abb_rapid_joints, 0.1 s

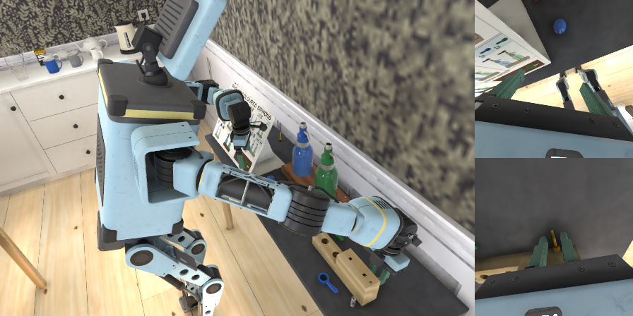R joints 99 50 -117 50 107 -67 -6, 502 -543 25, -17 -2 -99, 6 -100 1, 26. L joints 85 25 -81 120 67 -99 54, 357 63 140, 1 1 -100, -60 -80 -1, 110. Torso joints 451. Base. Camera -18 -924 941, 26 75 -61, 91 -40 -11
T_ROB_R: MoveAbsJ [99.2,50.4,-116.5,50.0,106.6,-67.3,-6.3], vmax, fine, tool0;
T_ROB_R: g_MoveTo 26.1;
T_ROB_L: MoveAbsJ [84.6,25.2,-81.0,119.6,67.2,-99.4,53.9], vmax, fine, tool0;
T_ROB_L: g_MoveTo 110.0;
Set_torso [450.6];
Set_base [0.0,0.0,0.0];

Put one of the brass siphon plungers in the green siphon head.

T_ROB_R: MoveAbsJ [97.8,49.7,-116.0,48.6,106.9,-66.7,-6.9], vmax, fine, tool0;
Set_base [0.2,0.1,0.0];
